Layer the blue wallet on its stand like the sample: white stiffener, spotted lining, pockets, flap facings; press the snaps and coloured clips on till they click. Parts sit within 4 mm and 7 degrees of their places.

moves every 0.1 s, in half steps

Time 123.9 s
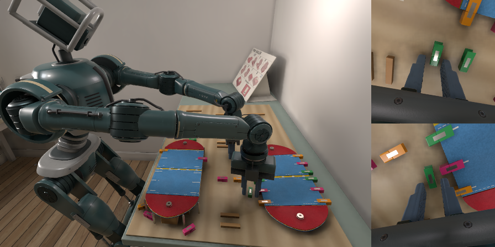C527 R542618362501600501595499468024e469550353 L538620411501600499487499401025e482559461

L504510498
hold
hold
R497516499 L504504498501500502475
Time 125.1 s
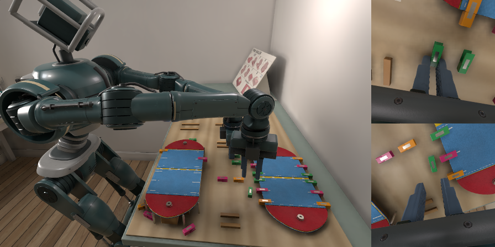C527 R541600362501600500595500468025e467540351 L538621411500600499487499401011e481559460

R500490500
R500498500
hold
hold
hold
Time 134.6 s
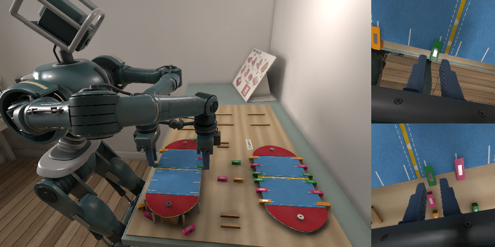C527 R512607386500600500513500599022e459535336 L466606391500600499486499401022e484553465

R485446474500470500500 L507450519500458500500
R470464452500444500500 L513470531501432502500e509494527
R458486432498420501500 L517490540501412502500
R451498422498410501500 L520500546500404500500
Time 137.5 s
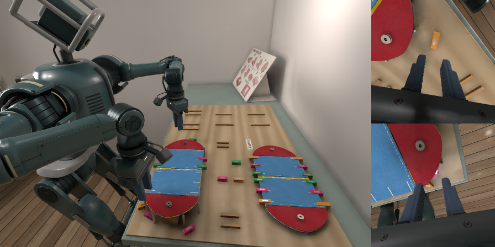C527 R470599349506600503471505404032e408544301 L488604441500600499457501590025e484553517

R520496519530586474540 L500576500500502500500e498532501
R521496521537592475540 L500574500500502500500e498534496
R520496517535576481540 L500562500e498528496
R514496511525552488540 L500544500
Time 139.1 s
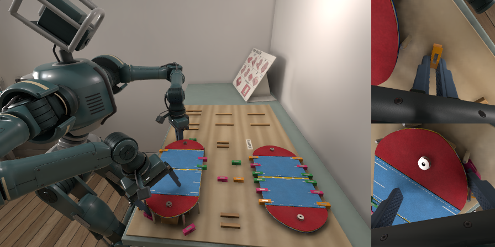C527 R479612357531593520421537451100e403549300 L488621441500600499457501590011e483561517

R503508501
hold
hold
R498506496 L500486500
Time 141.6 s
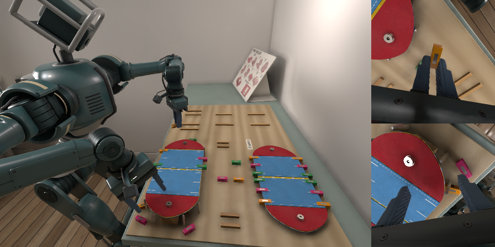C527 R471607351526595516424531442069e394550300 L488600441500600499457501591011e484551516

R447462473465444533460
R456472477470450530464
R470482484480464523500
R484490490489478514500e517484503
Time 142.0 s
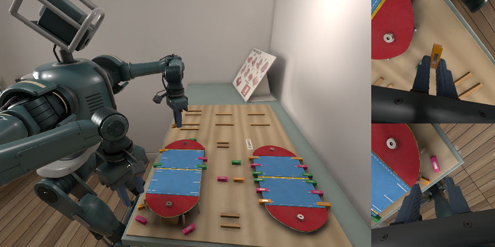C527 R461600346503600501446502416033e400548300 L488600441500600499457501591011e484551516

R493496495496490506500
R497498499499498503500
hold
R500500500
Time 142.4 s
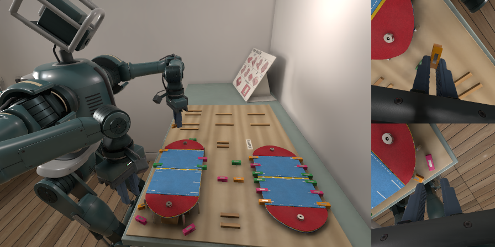C527 R460599346500600499450499414024e401546300 L488600441500600499457501591011e484551516

hold
R500506500
R503532501500496500500
R504560503500490500500
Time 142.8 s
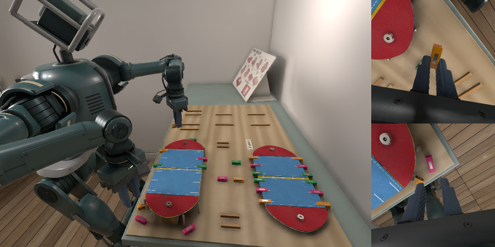C527 R461602346500600499451499413024e401547300 L488600441500600499457501591011e484551516

R503574501500492500500
R503574501502496499500
R501562502
R500544500
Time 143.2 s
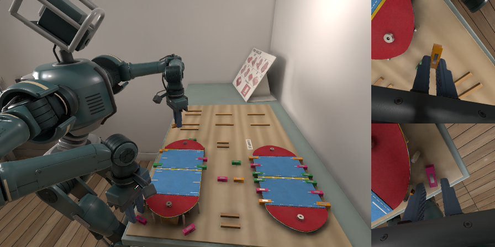C527 R461619346500600500454500411024e403549300 L488600441500600499457501591011e484551516

R500526500
R500514500
hold
hold
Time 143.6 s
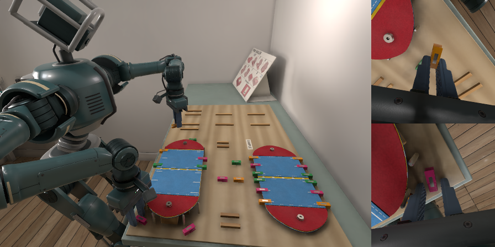C527 R461621346500600500454500411024e404550300 L488600441500600499457501591011e484551516

R500506500500500500476
hold
hold
hold
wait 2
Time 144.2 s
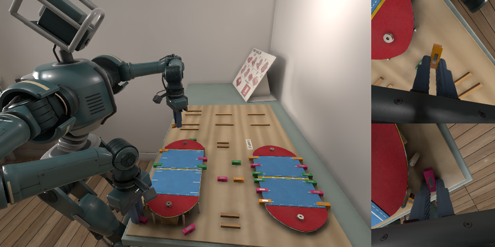C527 R461621346500600500454500411011e404550300 L488600441500600499457501591011e484551516

R500488500 L524498471500510500500
R500466500 L546498440500522500500
R501438502 L561496419500532500500
R500424513500498500500 L568496411499536498500
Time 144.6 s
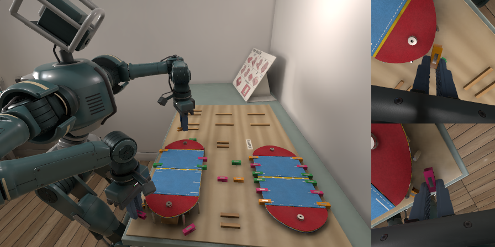C527 R461613346500600500454500411011e403549300 L496599430499600499471500596011e487551505

R500436545500492500500e529474506 L572496405499536498500
R503458579500486500500e564464513 L575496403499538498500
R503476603501482502500e592462524 L574496406499538498500
R501486615501480502500e607462537 L570496410499534498500
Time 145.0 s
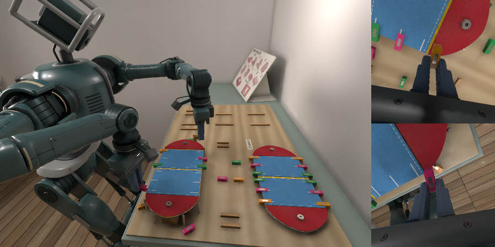C527 R462603362500600499462499407011e415542303 L512598409499600500499500600011e487549481

R501490620500480500500e617462552 L554496429498526496500
R502490623502480499500e617464567 L537496453498518496500
R501490626502478499500 L522498476499510498500
R501490622503480501500 L510500488499506498500
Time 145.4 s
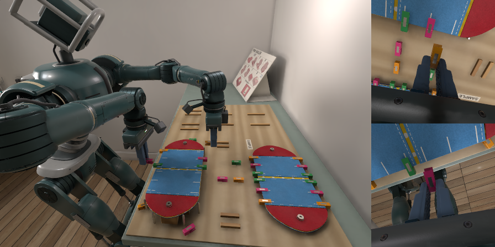C527 R462601388500600498478499403011e441534317 L520598398500600499513501599011e483548464

R503494597503484501500
R503496565502490499500
R501498535502494499500
R501498515 L500500500
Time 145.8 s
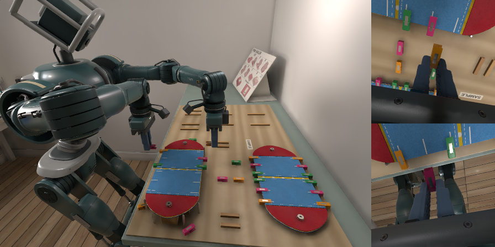C527 R462600403500600499486499401011e453532330 L520598398500600499514501599011e483548464

R501500506
R501500502
hold
hold
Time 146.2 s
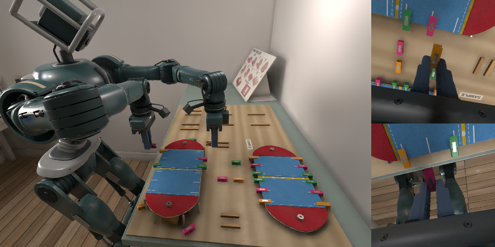C527 R462600404500600499486499401011e454532331 L520598398500600499514501599011e483548464

R501524497e503504501 L501528515
R501546497 L504554531501500502500
R500556500 L506566535
R502552499 L501558529
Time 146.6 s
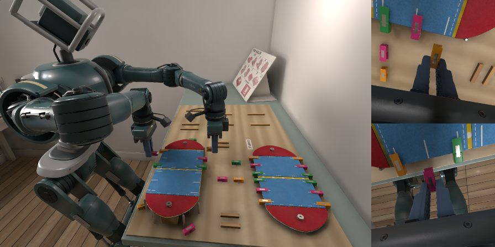C527 R462609404500600499486499401011e455535331 L521609403500600499514501599011e485553469

R510534497 L492538520
R516514497 L485518510
R517504498 L484506503
R514502497 L487500500
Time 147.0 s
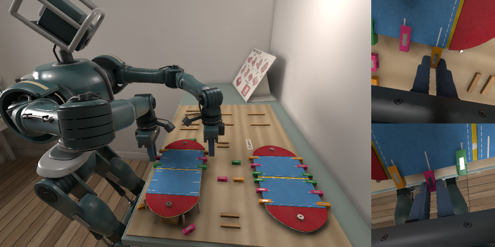C527 R465612403500600500486500401011e456538331 L518612405500600499514501599011e486556474

R508500498 L494500501
hold
hold
hold
R506500499 L491498500
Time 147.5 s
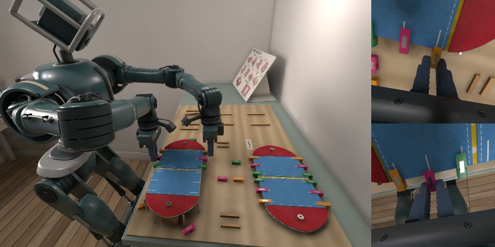C527 R466612403500600499486500401011e456538331 L518612406500600499514501599011e486556474

R515500499 L483498502
R521500498499500498500 L479500503501500502500
R525498497500502496500 L477502502503502505500
R525496497501502493500 L476502501502502508500
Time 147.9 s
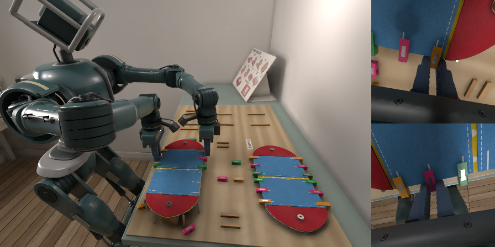C527 R469612403500600499486499401011e456539331 L515612406500600500514500599011e487556476

R534496497499502489500 L469502500503504512500
R539494499498504487500 L465502497
R541494498499504485500 L463504498503506514500
hold
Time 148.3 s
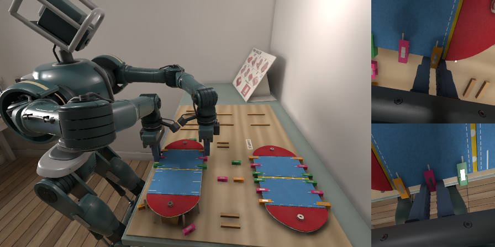C527 R469612402500600499486499401011e456539331 L515612406500600500514500599011e487556477

hold
R529496499500502491500 L476502496502504508500
R515498499500502496500 L487502495500502504500
R505500502502500499500 L496502495499500503500
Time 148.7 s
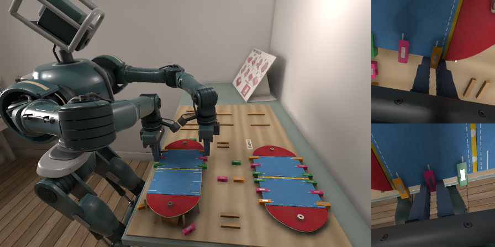C527 R469612402500600499486499401011e456539331 L515612406500600500514500599011e487556477

R496502502503500501500 L505500496497500499500
R495502503501500502500 L505500497
hold
L506500499499498498500
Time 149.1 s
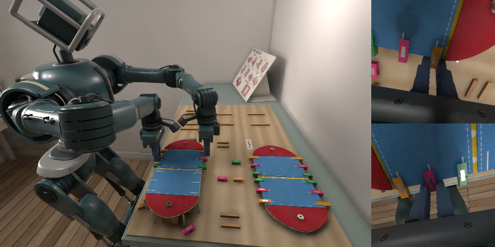C527 R469612403500600499486499401011e456539331 L515612406500600499515501599011e487556476

hold
R495502503501498502511 L506500499499498498511
R496502502 L504500500
hold
R502498499500500500500 L500498500500500500500
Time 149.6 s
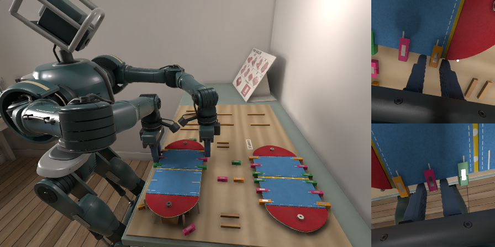C527 R469613403499600499487499401022e456539331 L515612406500600499514501599022e487556476

R502492499e498488501 L500492500
R500476500 L500476500
R500458500 L502458504
R511446490 L498448519
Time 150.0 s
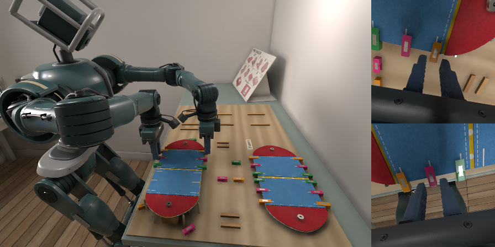C527 R469608403500600499487499401022e455536331 L515607406500600499514501599022e487553477

R532446478 L491448540500496500500
R564466458 L479466575501492502500
R590486443 L472486603501490502500
R604498434e490512485 L468498618500488500500
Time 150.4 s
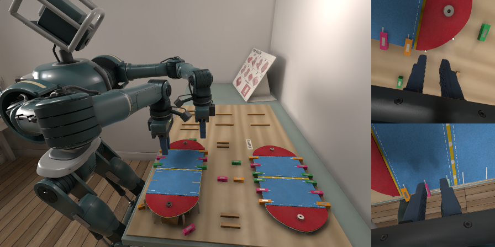C527 R481600394499600500487500401022e451535327 L512599421500600499509501600022e488550493

R607500437e498506496 L468502616500488500500
R608502461499500498500 L473502591501490502500
R610502493 L482502560501494502500
R612502525 L492502533501496502500
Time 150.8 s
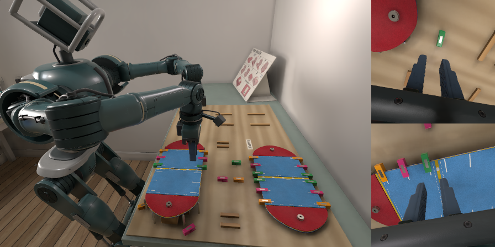C527 R505599386499600500487500401022e455537331 L506599441501600499502501600022e485551514

R610502549 L496502515
R608502557499498498500
R603500556
R583500546
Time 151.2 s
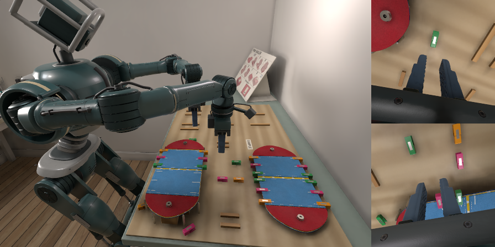C527 R528599397498600500488500401022e468541353 L506600443500600499501501600022e484551515

R557502535
R535502521
R517500512
hold
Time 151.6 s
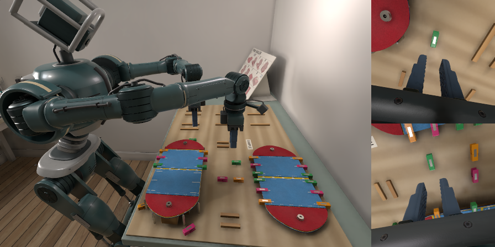C527 R537600402499600500488500401022e471543366 L506600443500600499501501600022e484551515

hold
hold
R502532499500500500503 L500530500500498500503
R502562499500498500500 L498562501500496500500
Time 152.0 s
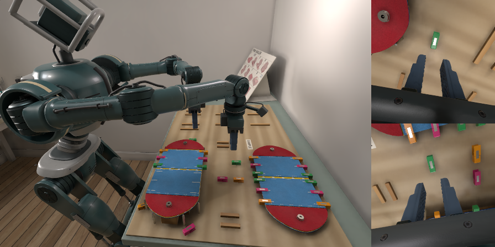C527 R537604402499600500488500401025e471544366 L506604443500600499500501600025e484552515

R503578501 L498578501
R501574502 L500576500500498500500
R500560500 L500560500
R500544500 L500542500
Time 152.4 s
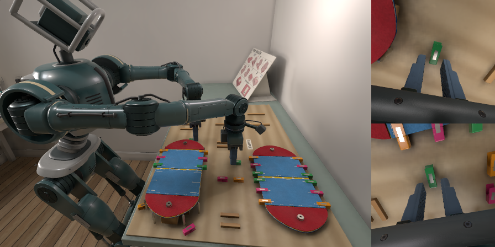C527 R537618402499600500488500401025e472552367 L506619443500600499499501600025e484560515

R500526500 L500526500
R500514500 L500516500
R502506499
hold
hold
